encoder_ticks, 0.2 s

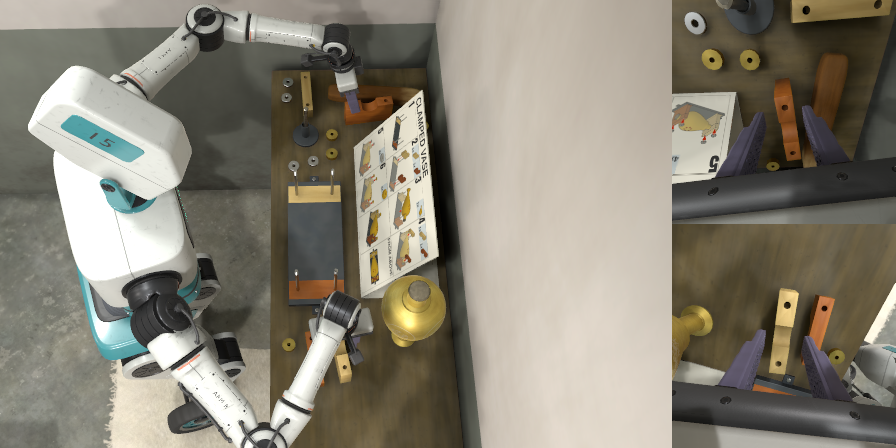R joints 42 64 -39 119 -104 104 -39, 385 -326 109, 0 0 -100, -99 13 0, 50. L joints 90 35 -96 60 -90 74 -165, 643 287 109, 19 -4 -98, 19 98 0, 50. Torso joints 351. Base. Camera 199 -742 1769, 15 39 -91, 94 -34 2
2530,2775,1607,3398,862,3237,1609,50,3067,2450,956,2734,1025,2886,166,50,351,0,0,2048

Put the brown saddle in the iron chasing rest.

2530,2775,1607,3398,862,3237,1609,50,3052,2447,954,2725,1020,2871,168,50,351,0,0,2048
